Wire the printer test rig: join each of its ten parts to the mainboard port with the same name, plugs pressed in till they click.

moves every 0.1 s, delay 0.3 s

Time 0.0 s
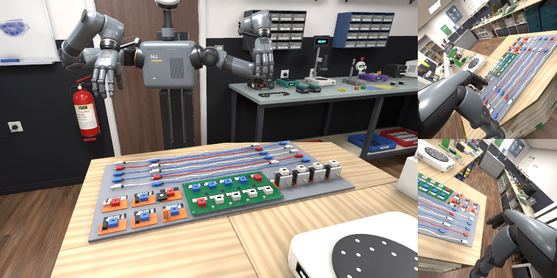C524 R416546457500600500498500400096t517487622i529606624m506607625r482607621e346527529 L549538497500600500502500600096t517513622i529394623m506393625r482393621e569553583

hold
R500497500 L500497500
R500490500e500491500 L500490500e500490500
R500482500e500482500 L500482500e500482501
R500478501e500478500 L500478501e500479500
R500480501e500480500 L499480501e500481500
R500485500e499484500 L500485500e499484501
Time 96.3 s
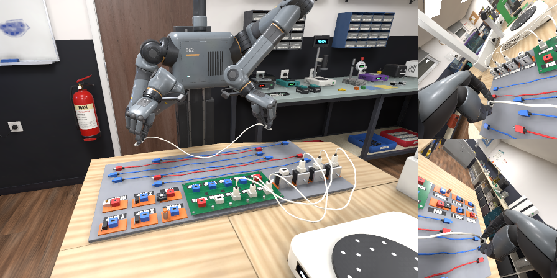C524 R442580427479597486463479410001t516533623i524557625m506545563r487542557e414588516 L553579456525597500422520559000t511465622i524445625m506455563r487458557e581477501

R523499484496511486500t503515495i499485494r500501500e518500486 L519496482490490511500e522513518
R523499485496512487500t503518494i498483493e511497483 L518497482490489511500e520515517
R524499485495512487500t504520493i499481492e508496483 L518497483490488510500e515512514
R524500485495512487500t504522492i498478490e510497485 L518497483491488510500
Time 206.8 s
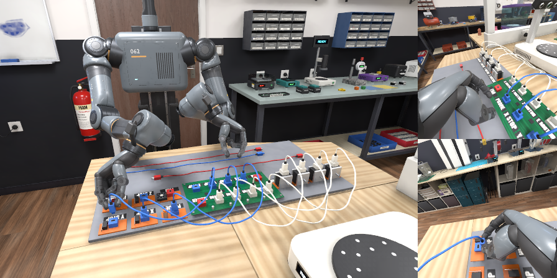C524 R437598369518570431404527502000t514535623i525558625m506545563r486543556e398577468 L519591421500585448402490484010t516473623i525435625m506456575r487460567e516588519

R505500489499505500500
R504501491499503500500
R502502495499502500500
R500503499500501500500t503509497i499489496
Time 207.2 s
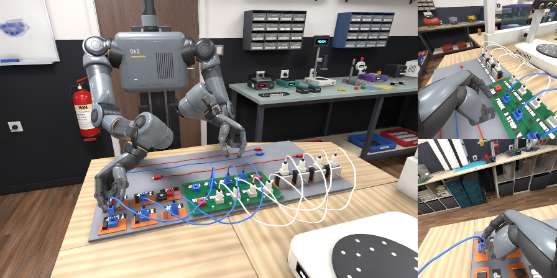C524 R438599366515569429404527506000t514535623i525558625m506545563r486543556e400575466 L519591421500585448402490484010t516473623i525435625m506456575r487460567e516588519

R499503500
R500505500
R500507499500500499500
R499508499501501498500t503513496i499488495
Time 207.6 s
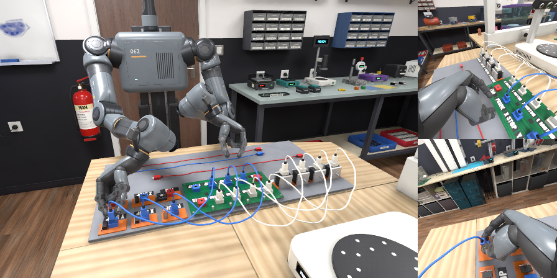C524 R439600364513569428404527508000t514535623i524558625m506545563r486543556e403573464 L519591421500585448402490484010t516473623i525435625m506456575r487460567e516588519

R499507499t503516495i499486494 L500500499
Rt504518494i499484493
Rt504521493i498482492
Rt505523491i498480490
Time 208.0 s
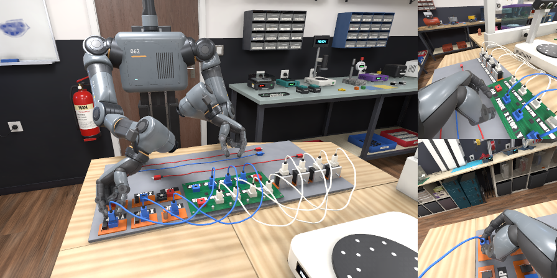C524 R439601364514568428405528509000t514534623i524557624m506545563r486543556e403573464 L519591421500585448402490484010t516473623i525435625m506456575r487460567e516588519

Rt505524491i498479490
Rt507524491
hold
hold
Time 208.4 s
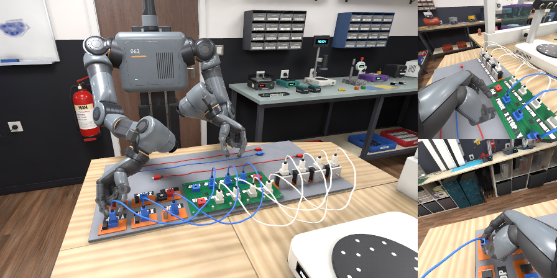C524 R439601364514568428405528509000t512535622i524556624m506545563r486543556e403573464 L519591421500585448402490484010t516473623i525435625m506456575r487460567e516588519

R498508497503500498500
R498510497504501495500
R498513497504501496500
R498515497
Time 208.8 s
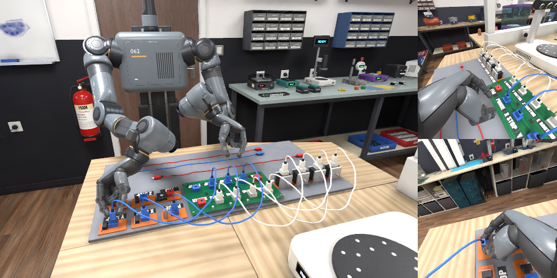C524 R439601364514568428405528509000t512535622i524556624m506545563r486543556e403573464 L519591421500585448402490484010t516473623i525435625m506456575r487460567e516588519

hold
R499511497501501501500
hold
hold
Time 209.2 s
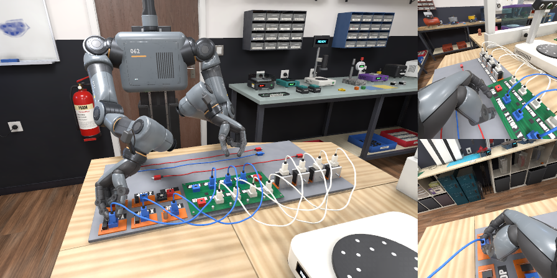C524 R439602364517570430406533511000t512535623i524555624m506545563r486543556e403572464 L519590422500585447402490484010t516473623i525435625m506456575r487460567e516588519

R499505499 L509502501504504497500
R499500500t506518494i499484493 L517502504509507493500
R500500500t502506498i500494498 L520501506510508492500
Rt500499500i500501500 L521500507510508492500
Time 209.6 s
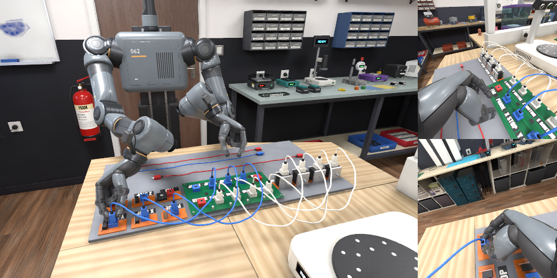C524 R439602364516570430406533511000t512535623i524556624m506545563r486543556e403572464 L519591422500586448402491484010t516473623i525435625m506456575r487460567e516588519

Rt500499500 L520501509510509491500e522491506
R500500500t500498500i500501500e497499497 L520501509510509491500e522490507
R500499501i500502500 L520501508510508492500e519490507
R499497504t501495500i500505500m500499502r500499502 L520501507510508492500
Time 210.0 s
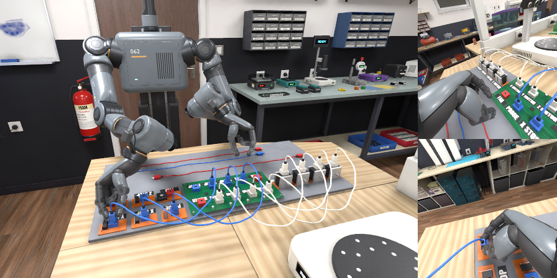C524 R439602364516570431406532512001t511533623i524557624m506545563r486543556e403573464 L529591425505592461400504496010t516473623i525435625m506456575r487460567e523585521

R497491512501499500500t504495500i501507500m500499506r500499505 L520501508510508491500
R495485519501496501500t504496501i500505501r500498506 L520500509510508491500
R496486519502491503500t503499501m500500506r500498506 L520501509510509492500
R497491514503487506500m500500506r500499505 L519501509510509492500
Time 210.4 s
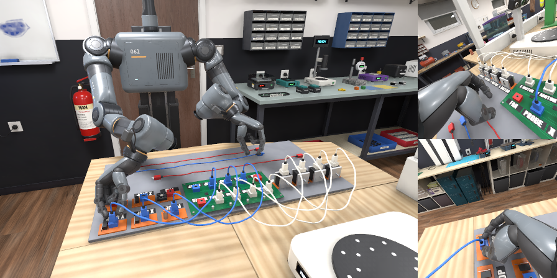C524 R438601365516571431406532512006t512530623i525561624m506544564r487542557e402573464 L538592429514596475402517511010t516473623i525435625m506456575r487460567e532581525

R499493511504485507500t501500500m500500505r500500504 L519501508510508491500
R500494510504484507500t501500500 L520502507510508491500e517485509
R501495511504484507500 L520502508510508492500e517484510
R502494511505484507500m500500501 L519502509510508492500e515484511
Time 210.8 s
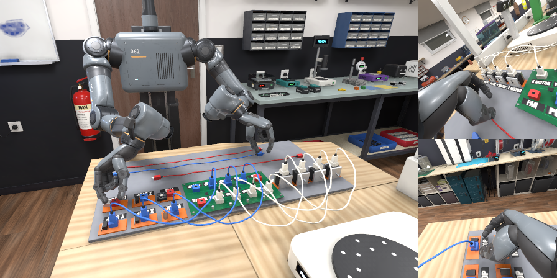C524 R437595373521574437403526498010t516528624i525565625m506544572r487540565e397578468 L547592433524596487407526527010t516473623i525435625m506456575r487460567e539576529

R503495511505485508500 L519501509510509492500
R503495511504485508500 L520502509510509492500
R504496511505485508500 L520502509510508492500
R505496511505485509500 L519502509510508491500
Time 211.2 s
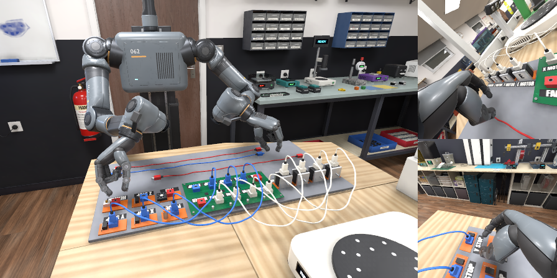C524 R438593378527581448404516476010t516527624i525565625m506544575r487540566e391579470 L556593437535594499416532543010t516473623i525435625m506456575r487460567e546569533

R506496510504486509500e491498495 L519502509510508491500
R506497510505486509500 L520502509510509492500
R506497510505486510500 L520502509510509492500
R507497511505487510500 L519502509510508492500
